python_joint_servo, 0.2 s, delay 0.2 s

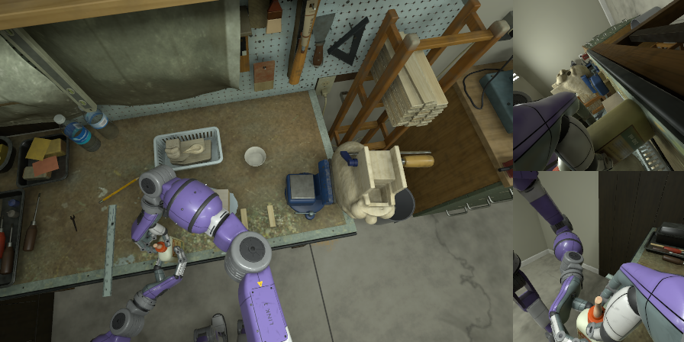R joints 81 1 -70 51 109 -97 -44, 394 75 162, -49 -20 -85, -28 96 -7, 12, tips 15 28 124, 15 66 125, 7 45 62, -10 44 55. L joints -3 37 -30 117 -42 6 -23, 386 67 80, 99 -14 -4, 14 99 0, 29, tips 15 -22 124, 19 -66 125, 5 -65 125, -13 -65 121. Torso joints 533. Camera 273 -194 983, 34 -5 -94, -17 -98 -1
right.servo_j([1.422, 0.021, -1.226, 0.891, 1.895, -1.702, -0.768])
right.gripper.move(0.012)
right.move_thumb(0.015, 0.028, 0.124)
right.move_index(0.015, 0.066, 0.125)
right.move_middle(0.007, 0.045, 0.062)
right.move_ring(-0.010, 0.044, 0.055)
left.servo_j([-0.056, 0.649, -0.529, 2.043, -0.727, 0.108, -0.409])
left.gripper.move(0.029)
left.move_thumb(0.015, -0.022, 0.124)
left.move_index(0.019, -0.066, 0.125)
left.move_middle(0.005, -0.065, 0.125)
left.move_ring(-0.013, -0.065, 0.121)
torso.move(0.533)

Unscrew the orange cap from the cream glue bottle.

right.servo_j([1.422, 0.022, -1.227, 0.893, 1.893, -1.700, -0.764])
right.gripper.move(0.011)
right.move_thumb(0.015, 0.027, 0.124)
right.move_index(0.015, 0.067, 0.125)
left.servo_j([-0.052, 0.653, -0.533, 2.042, -0.725, 0.107, -0.405])
left.gripper.move(0.014)
left.move_thumb(0.021, -0.075, 0.096)
left.move_index(0.020, -0.034, 0.109)
left.move_middle(0.005, -0.050, 0.119)
left.move_ring(-0.012, -0.059, 0.119)
